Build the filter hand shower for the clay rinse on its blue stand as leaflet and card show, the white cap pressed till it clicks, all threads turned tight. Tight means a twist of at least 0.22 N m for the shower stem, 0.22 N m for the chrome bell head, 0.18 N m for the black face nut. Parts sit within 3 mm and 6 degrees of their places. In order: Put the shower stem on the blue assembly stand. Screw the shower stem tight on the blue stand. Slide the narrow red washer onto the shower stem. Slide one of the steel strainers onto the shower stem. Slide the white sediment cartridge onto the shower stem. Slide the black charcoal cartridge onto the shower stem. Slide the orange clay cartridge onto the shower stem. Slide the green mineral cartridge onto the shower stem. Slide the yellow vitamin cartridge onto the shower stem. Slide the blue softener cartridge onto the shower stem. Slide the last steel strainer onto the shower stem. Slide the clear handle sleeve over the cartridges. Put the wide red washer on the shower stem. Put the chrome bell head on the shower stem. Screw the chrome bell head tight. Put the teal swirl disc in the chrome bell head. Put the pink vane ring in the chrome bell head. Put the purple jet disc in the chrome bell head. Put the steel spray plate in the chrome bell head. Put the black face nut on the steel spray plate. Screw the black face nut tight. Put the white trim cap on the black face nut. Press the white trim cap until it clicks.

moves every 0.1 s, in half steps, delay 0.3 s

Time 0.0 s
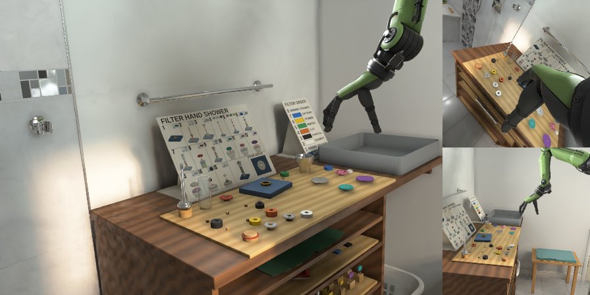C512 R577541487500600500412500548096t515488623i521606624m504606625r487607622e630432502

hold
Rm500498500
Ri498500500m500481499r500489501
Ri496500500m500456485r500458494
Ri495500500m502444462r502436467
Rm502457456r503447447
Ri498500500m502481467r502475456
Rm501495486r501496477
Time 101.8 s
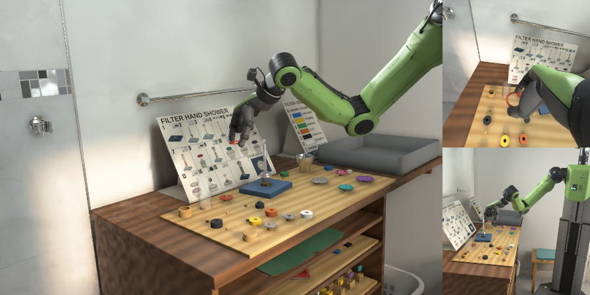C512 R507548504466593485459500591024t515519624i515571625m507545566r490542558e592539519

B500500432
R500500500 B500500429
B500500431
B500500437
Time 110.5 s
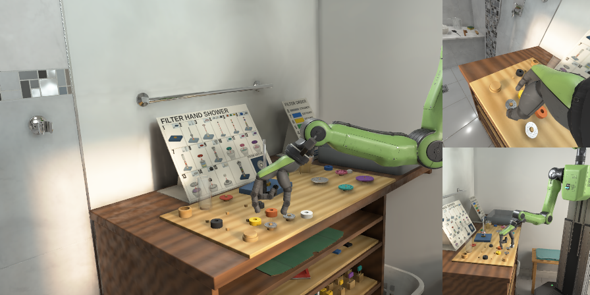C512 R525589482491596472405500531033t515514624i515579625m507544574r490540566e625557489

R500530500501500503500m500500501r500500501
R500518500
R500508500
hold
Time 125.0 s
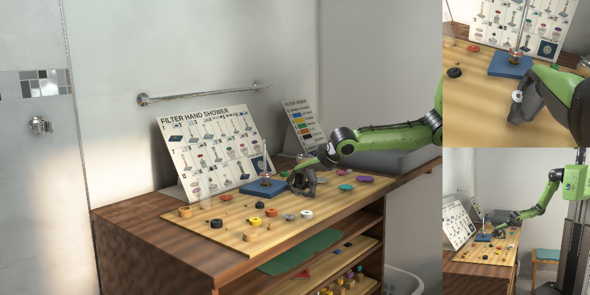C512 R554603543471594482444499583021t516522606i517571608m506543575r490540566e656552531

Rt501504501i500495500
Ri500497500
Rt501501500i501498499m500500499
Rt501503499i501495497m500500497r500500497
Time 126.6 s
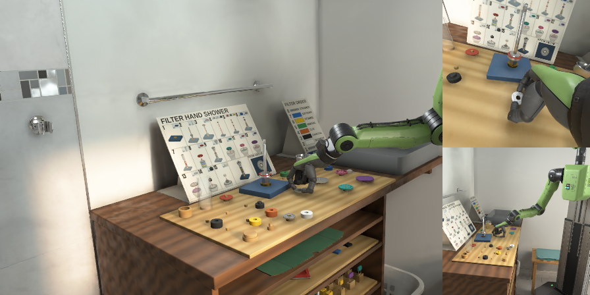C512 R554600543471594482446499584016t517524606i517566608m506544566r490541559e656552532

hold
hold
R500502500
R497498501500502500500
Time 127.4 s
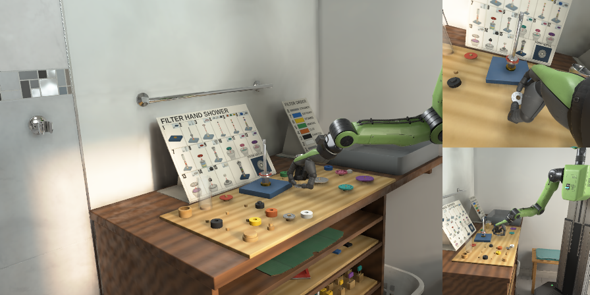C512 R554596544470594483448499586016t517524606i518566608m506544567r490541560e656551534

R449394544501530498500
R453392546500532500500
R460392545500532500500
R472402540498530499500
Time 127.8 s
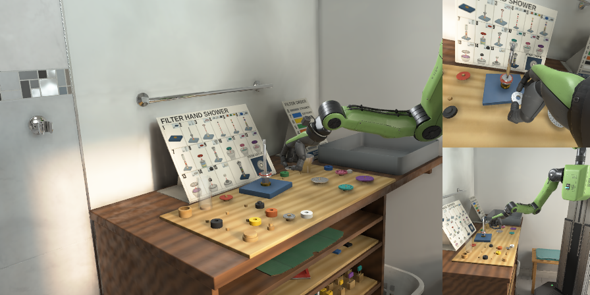C512 R546580550468594489462498592016t517524606i518566608m506544567r490541560e647549537

R481426531497524501500
R489454522497516501500
R496478513
R500492504500502500500
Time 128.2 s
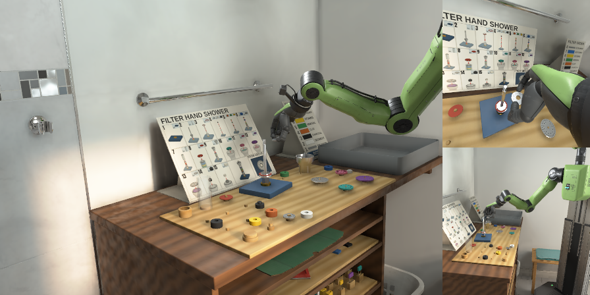C512 R538559558466594495483499599016t517524606i518566608m506544567r490541560e630544540

hold
hold
hold
hold
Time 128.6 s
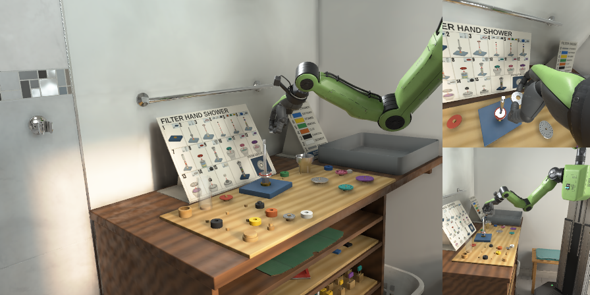C512 R537555561466594496488500599016t517524606i518566608m506544567r490541560e625541541

hold
R487506498500496500500
R475510497500490500500
R467512495500488500500
R466512497500488500500
R470512497500490500500
R479510497500492500500
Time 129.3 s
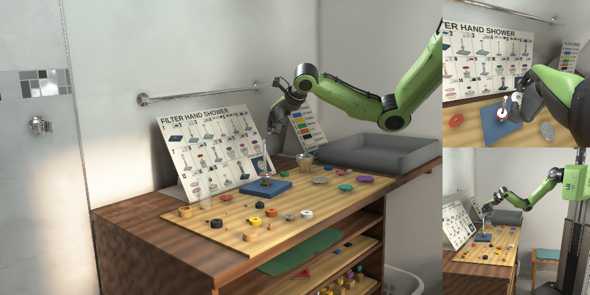C512 R536556560466594495486500599016t517524606i518566608m506544567r490541560e624541540

R490508497
R498506499502498501500
R500506500
R500506500500498500500
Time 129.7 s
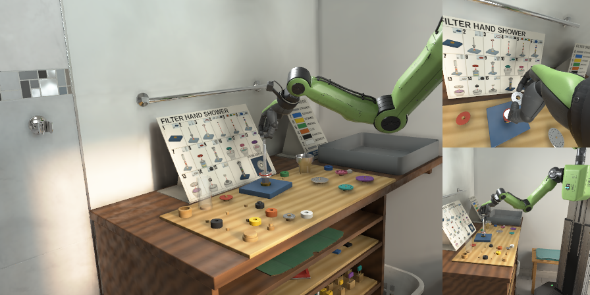C512 R529559559467594492478500597016t517524606i518566608m506544567r490541560e620542538

R500508500
R501508498
hold
R500502500
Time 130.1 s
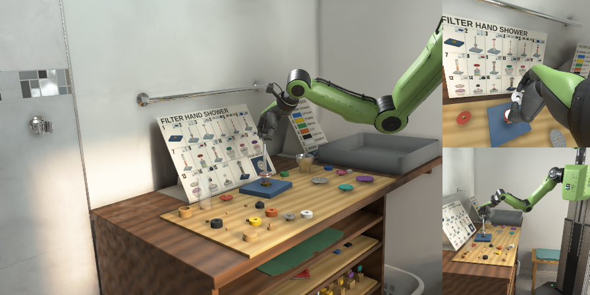C512 R529560559467594492476500597016t517524606i518566608m506544567r490541560e621542537

hold
R500500500
R500500500
R500510500499502506500
R502522501497502510500
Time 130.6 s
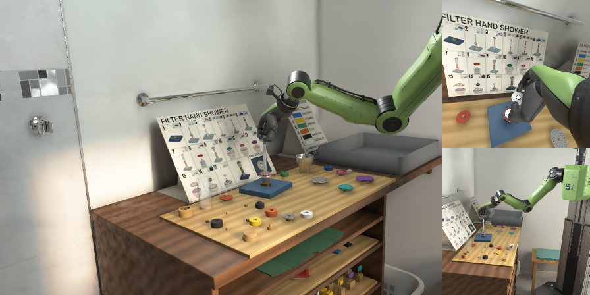C512 R529561559467594492476500597016t517524606i518566608m506544567r490541560e621542537

R503538499498500508500
R500546500499496506500
R501554498498494504500
R501556498499492502500
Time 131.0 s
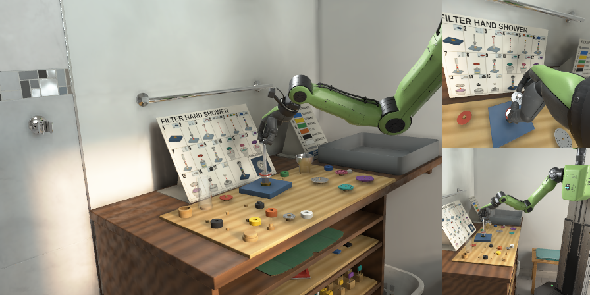C512 R529564559463592491477500597016t517524606i518566608m506544567r490541560e623543537

R500558500500492500500
R500556500500490500500
R500550500500492500500
R500544500500494500500
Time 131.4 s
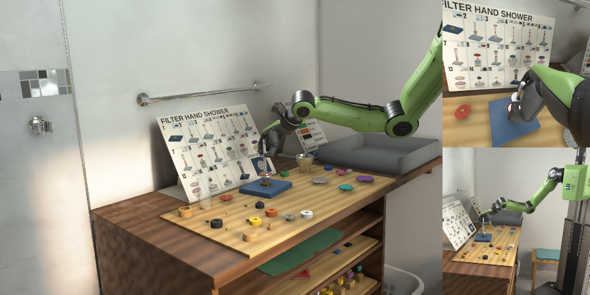C512 R529574559461592489473500596016t517524606i518566608m506544567r490541560e628546536

R500532500500494500500
R500520500
R502510501
hold
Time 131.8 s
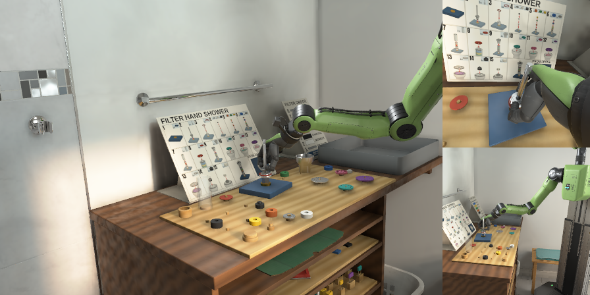C512 R529586559463592487467500594016t516524606i518566608m506544567r490541560e629547534

hold
Rt500502499r500500501
Ri500498500
Rt500501500i500499500r500500501
Rt500499500i500501500r500500499
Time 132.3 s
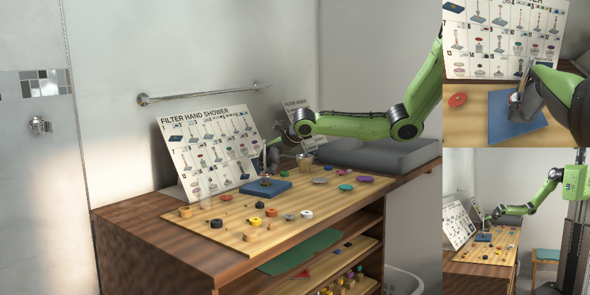C512 R529588559463592486466500594016t516524606i518566608m506544567r490541560e630548534

Rt500497500i500502500r500500499
Rt500495500i500504500
Ri499507500m500500502r500500501
Rt500499500m500500504r500499504
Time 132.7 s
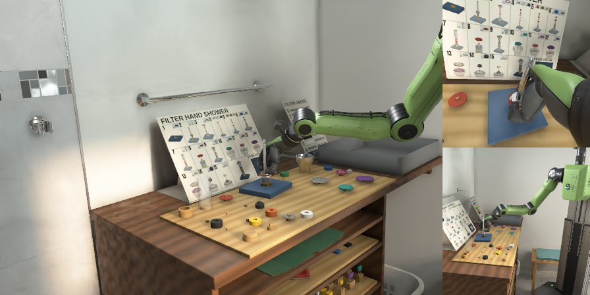C512 R529588559463592487466500594016t517524606i518566608m506544567r490541560e630548534

Ri499503499m500500505r500499505
R498496499m500500504r500499504
R498486499500502500500m500500503r500500503
R501472498500504500500
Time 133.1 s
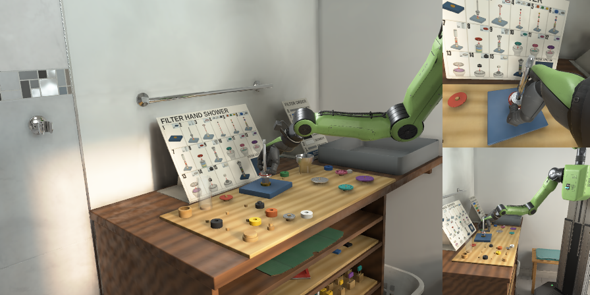C512 R529588559463592487466500594023t517520606i517573608m506543570r490541562e630548534

R501468498500504500500
R501472498500504500500
R500484500
hold
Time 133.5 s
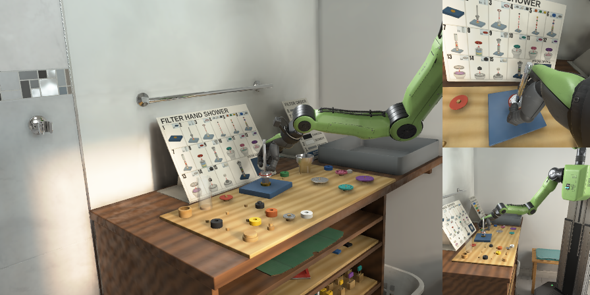C512 R529584559462592487468500595022t517521606i517573607m506543574r490540566e630547534

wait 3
Rt500500501i499501502
Rt501495509i499508511
Rt503484516i498520517
Rt501474516i499526514
Rt497473508i500520506
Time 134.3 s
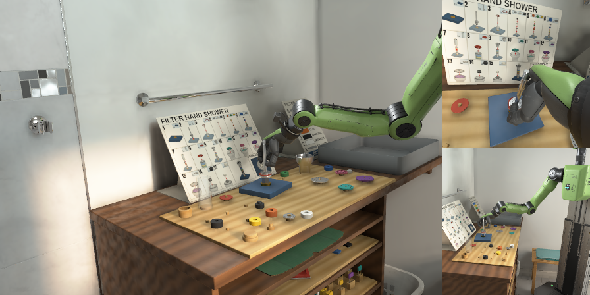C512 R529581559462592488469500595023t517521606i517573608m506543574r490540566e629547535

Rt497482501i501511500
Rt498492499i501506499
Rt499497499
hold
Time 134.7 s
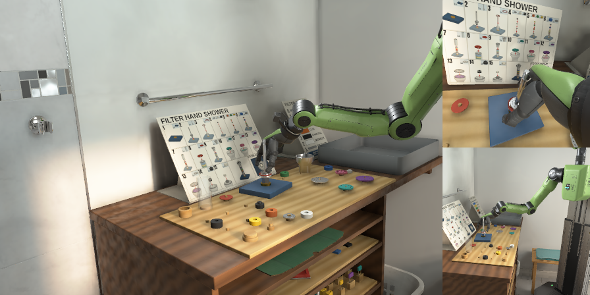C512 R529581559462592488469500595055t519501624i514597625m506543574r490540566e629547535

hold
R521494502500506500500t500512501i500493501
R546488498500510500500t500517501i499488501
R570486474500504500500t500516501i499488501
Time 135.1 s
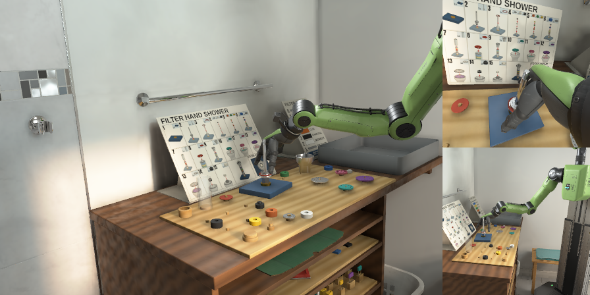C512 R529581559462592488469500595071t515488623i516605624m506543574r490540566e629547535

R581490444500494500500t500514500i500493499
R571500410501478498500t500513500i500492499
R552508390501464498500t500508500i500490499
R532516375501456498500t500506500i500488500
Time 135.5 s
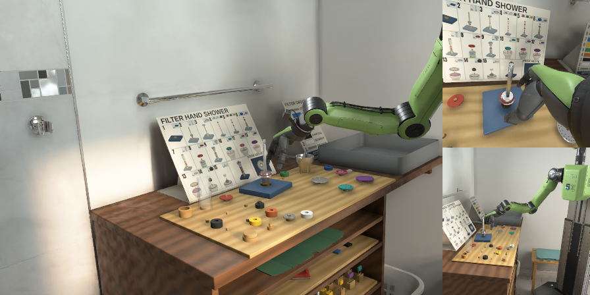C512 R539579556462592489472500596048t515504624i515592626m506543574r490540566e637547537

R521520372501452498500t500504500i500497500
R512522370501452498500t500509499i500495500m500500498r500500498
R508524370501454498500t500498500i500499500m500500501r500500501
R504526379501458498500t500501500i500493500m500500499r500500499
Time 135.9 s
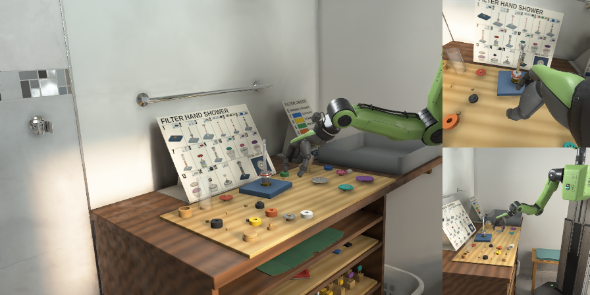C512 R550581534467592480449500586032t515515624i515580625m506543574r490540566e651552532

R499526393500464500500t500497501i500499500m500500501r500500501
R498524419500474500500
R499520448498484499500
R500512473500492500500
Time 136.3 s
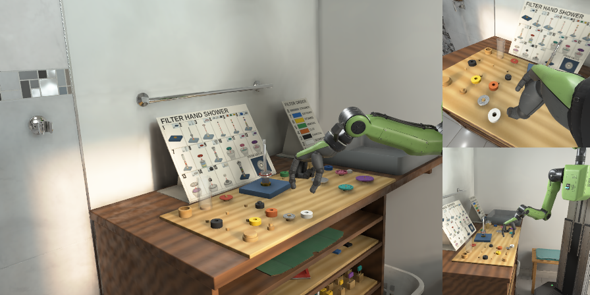C512 R552586509475593472424500565028t515517624i515576625m506543574r490540565e655559514

hold
hold
hold
hold
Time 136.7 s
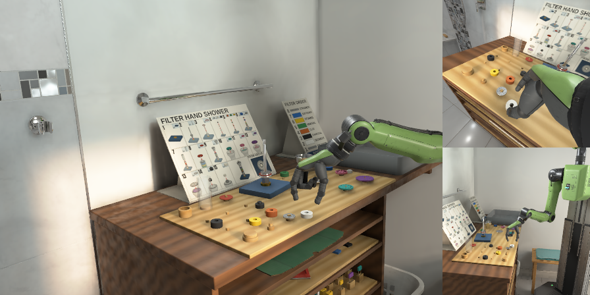C512 R552589499479593470418500557029t515517625i515577625m506543574r490540566e655561503

hold
R498516499500500500500
R498532499
R501540498
R501536498500498500500
R500528500
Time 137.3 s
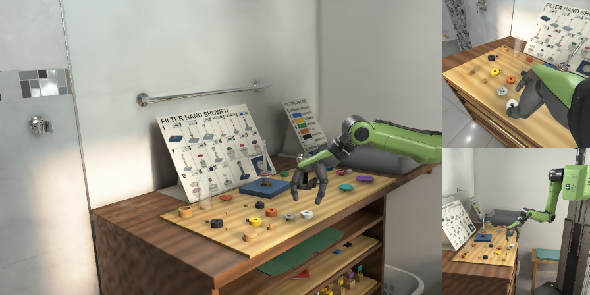C512 R551590499478593469418500557029t515517625i515577625m506543574r490540566e655561503

R500518500
R500508500
hold
hold
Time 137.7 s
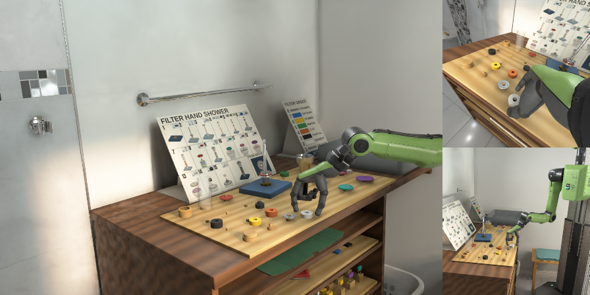C512 R552597499479593469417500556029t515517625i515577625m506543574r490540566e656561502

Rt500506500i500495500
hold
hold
Rt500505499i500496500
Rt500505499i500496500
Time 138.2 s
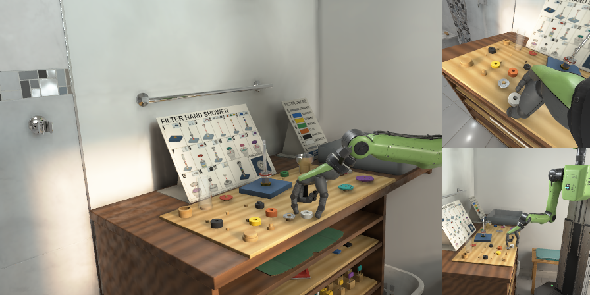C512 R552598499479593469417500556029t515517625i515577625m506543574r490540566e656561502

Rt500504500i500496500
Rt500503500i500496500
Rt500503500i500496500
Rt500502500i500498500
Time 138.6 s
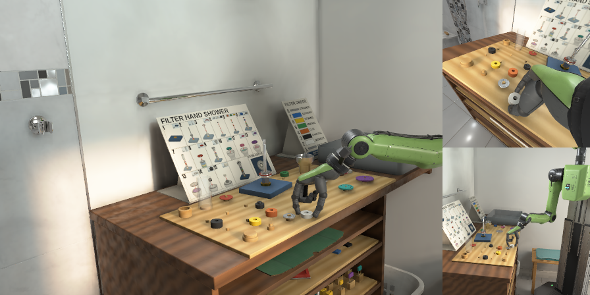C512 R552598499479593469417500556018t515524624i515571625m506543574r490540566e656561502

Rt500507498i501493498m500500498r500500498
Rt501512497i502487497m500500497r500500497
Rt501513496i502487496m500500497
R501490503t501514497i502486497m500500497r500500497
R499472506500502500500m500500497r500500497
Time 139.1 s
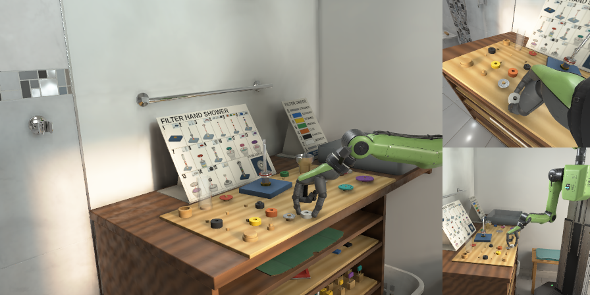C512 R552598499479593469417500556015t515526624i515568625m507543573r490540565e656561502

R495448524500508500500m500500497
R490430548500518500500m500500497r500501497
R484422568500526500500
R482422582500532500500m500500497r500501497
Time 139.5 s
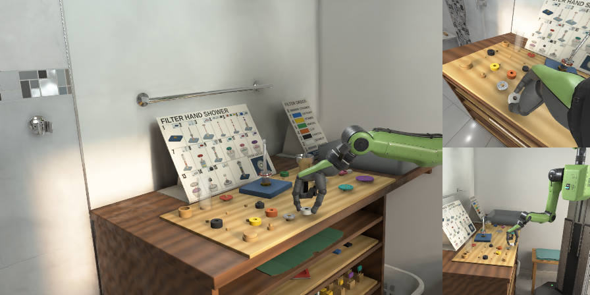C512 R552596499479593469417500556014t515527624i516568625m507544570r490540562e656561502

R481426589500536500500
R481430593500540500500m500500497r500501498
R479434597501542498500
R478436599501544498500
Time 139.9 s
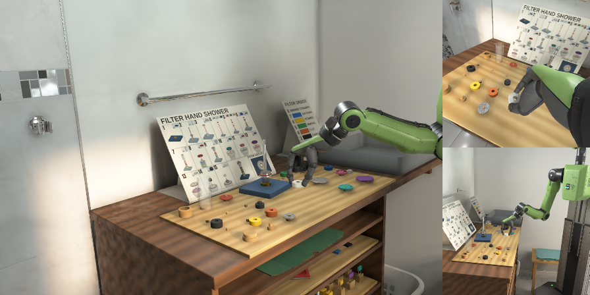C512 R548579515473593474430500572014t515527624i516568625m507544566r490542558e650559514

R477440600500546500500m500501499r500501499
R478442603500546500500
R480446599503542499500
R482452591503538499500
